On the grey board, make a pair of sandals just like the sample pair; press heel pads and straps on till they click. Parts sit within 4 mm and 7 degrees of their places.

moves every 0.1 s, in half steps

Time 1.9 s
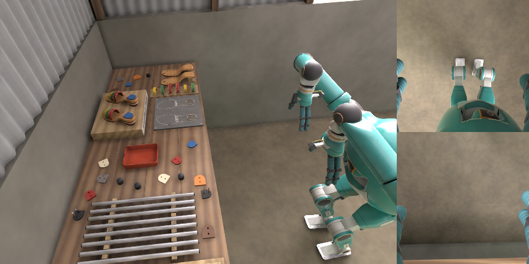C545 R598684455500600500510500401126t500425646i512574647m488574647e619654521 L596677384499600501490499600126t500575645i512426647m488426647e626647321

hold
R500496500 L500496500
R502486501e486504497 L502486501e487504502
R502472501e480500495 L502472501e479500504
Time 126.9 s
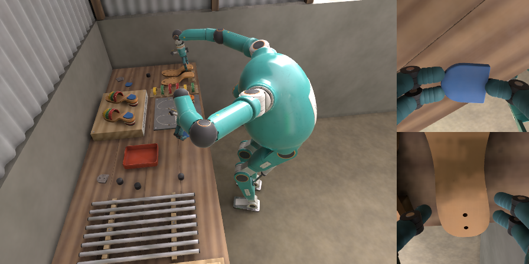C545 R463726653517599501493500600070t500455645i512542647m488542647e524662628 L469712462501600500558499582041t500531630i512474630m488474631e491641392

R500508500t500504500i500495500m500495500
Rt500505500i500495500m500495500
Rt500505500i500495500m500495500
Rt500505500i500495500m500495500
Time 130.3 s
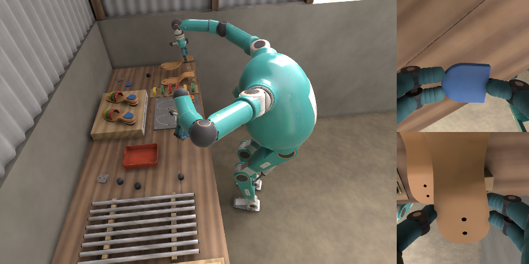C545 R464703641516599502493499600053t500463645i512532646m488535646e529652632 L469712462501600500558499582041t500532630i512474630m488474630e491641392

R512482415
R514496411
R512498410497500501500e505492503
R511500407
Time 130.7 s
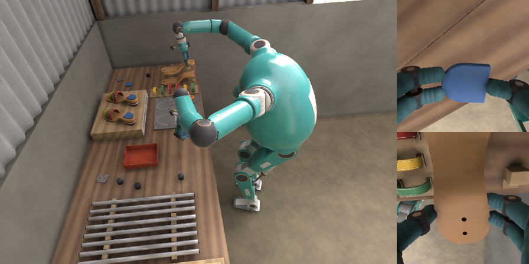C545 R467702621515599502493499600053t500463645i512532646m488535646e532650634 L469712463501600500558499582041t500532630i512474630m488474630e491641392

R511498407499498502500
R513500408499498502500
R512500410
R512500410499500502500
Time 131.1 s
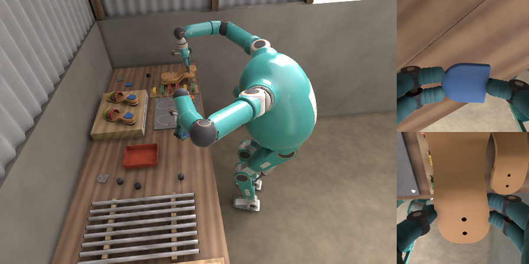C545 R470702602514599502492499600053t500463645i512532646m488535646e531650632 L469712462501600500558499582041t500532630i512474630m488474630e491641392

R510500409
R511500407
R512498410499500502500
R512498410
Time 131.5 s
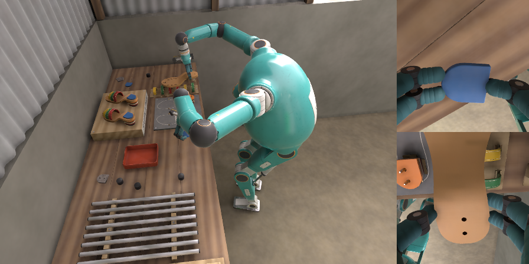C545 R473702582513599502492499600053t500463645i512532646m488535646e525651628 L469712462501600500558499582041t500532630i512474630m488474630e491641392

R510500409e466496471
R510500409499498502500
R512500410498498503500
R512502410
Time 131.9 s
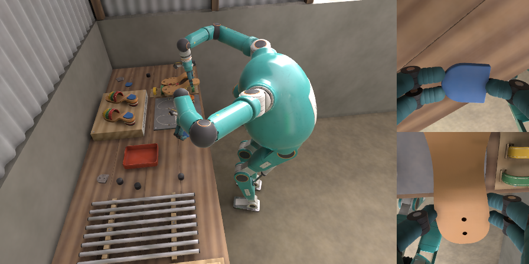C545 R475702562512599502491499600053t500463645i512532646m488535646e516651621 L469712462501600500558500582041t500532630i512474630m488474630e491641392

R511508412
R511524419
R509538432499500502500
R507546451
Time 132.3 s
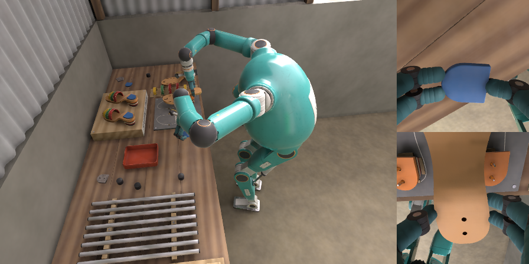C545 R478708545511599502491499600053t500463645i512532646m488535646e508654611 L469712462501600500558499582041t500532630i512474630m488474630e491641392

R504546468
R504538481
R502526488
R501514494
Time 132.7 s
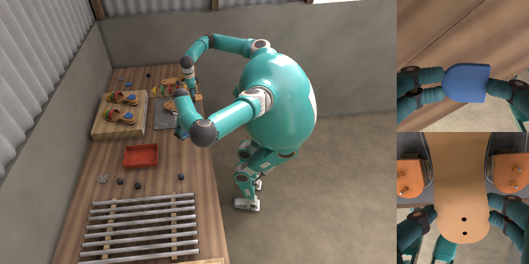C545 R478716541511599502491499600053t500463645i512532646m488535646e506659608 L469712462501600500558499582041t500532630i512474630m488474630e491641392

hold
hold
R491498483
R482498462
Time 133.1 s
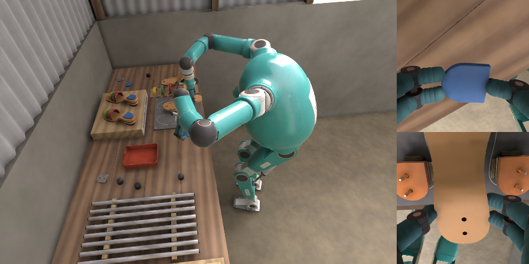C545 R477716538511599502491499600053t500463645i512532646m488535646e505659607 L469712463501600500558500582041t500532630i512474630m488474630e491641392

R475500442
R470502432501502503500
R467504433
R473506443
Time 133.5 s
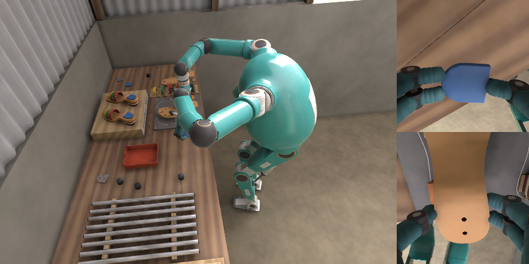C545 R471717525511599502492499600053t500463645i512532646m488535646e498660593 L469712462501600500558500582041t500532630i512474630m488474630e491641392

R481508461
R491510479
R498510492
R498510499
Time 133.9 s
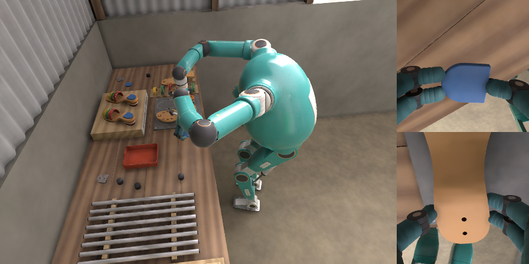C545 R469719520511599502492499600053t500463645i512532646m488535646e496661587 L469712462501600500558499582041t500532630i512474630m488474630e491641392

R500512500499500502500
R500512500
R500506500
R500502500
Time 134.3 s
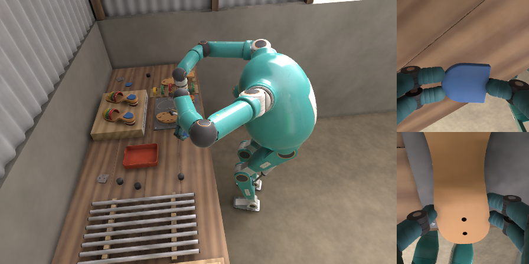C545 R469721520510599502492499600053t500463645i512532646m488535646e497662587 L469712462501600500558499582041t500532630i512474630m488474630e491641392

hold
hold
R500506500
R500512500500498500500
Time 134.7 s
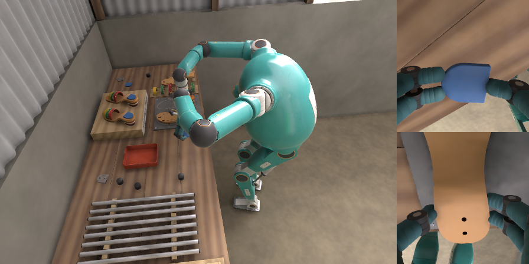C545 R469722520510599502492499600053t500463645i512532646m488535646e497663587 L469712462501600500558499582041t500532630i512474630m488474630e491641392

R500516500
R500512500
R500506500
R500502500
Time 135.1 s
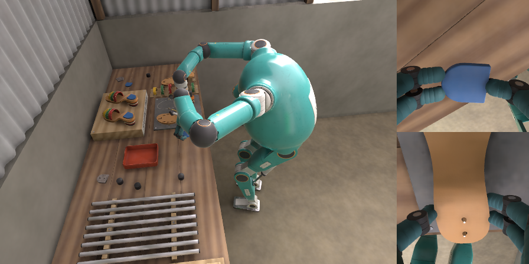C545 R469724520510599502491499600053t500463645i512532646m488535646e497664587 L469712462501600500558499582041t500532630i512474630m488474630e491641392

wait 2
Rt500527492i500479494m500478495
Rt500509499i500493499m500492499
Rt500499500i500501500m500501500
Rt500498500i500502500m500502500
R500498500t500497500i500503500m500503500
R499492502t500497500i500504500m500504500 L500500504500496500500
R500466512t500488500i500514500m500512500 L502500522500478500500e483496518
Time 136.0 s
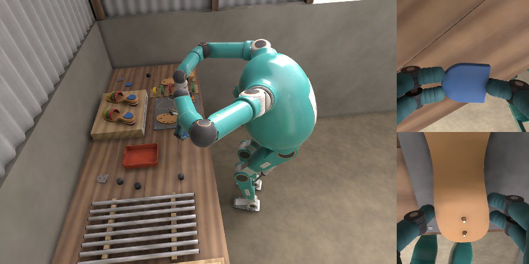C545 R469724520510599502491499600061t500459645i512536647m488539646e497664587 L469712463501600500557499582041t500532630i512474630m488474630e491641392

R500444528m500510500 L502502545499456502500e465500533
R498450568t500493500e519466555 L504502569499436502500e449504554
R496470608499500497500 L505502584498422499500e439508571
R497486627500502496500 L504500590497414501500e439506578
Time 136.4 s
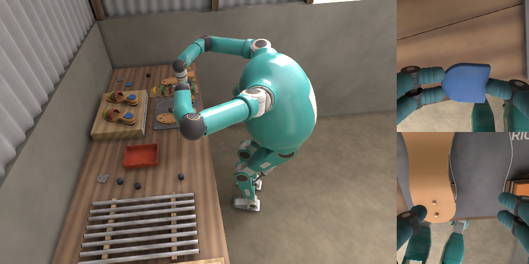C545 R468714534510599502491499600081t500450645i512548647m488548646e501657599 L470712476501600500516500599041t500532630i512474630m488474630e480642403

R498500630500502496500 L506504591499412502500e445508584
R496498629 L506502591499412502500e452506585
R496500629501500498500 L506502591499412502500e458506591
R498502630502500497500 L506504591499412502500e465504590
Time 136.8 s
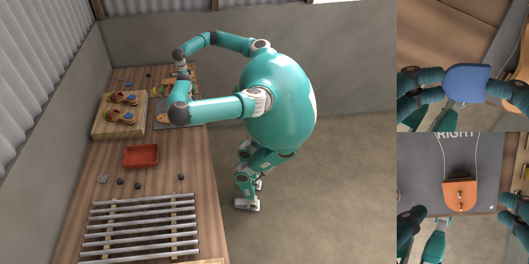C545 R468714563512599501492500600081t500450645i512548647m488548646e512657617 L472713496501600500452501588041t500532630i512474630m488474630e469643423

R497500631 L503502592499412502500e472502594
R497500627499500497500 L504502590500412500500e479500589
R497500627499502497500 L507502589500412500500e486498586
R496500629 L506512586499414502500
